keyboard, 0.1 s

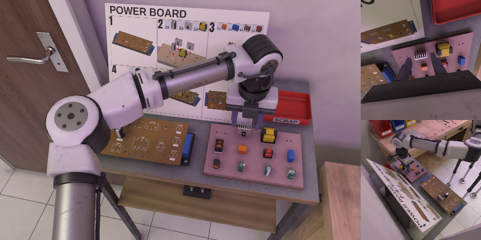R 133 607 431, 0 100 0, 98 0 -20, 48. Camera 675, -5 80 59, 100 6 0

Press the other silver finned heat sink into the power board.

> d1
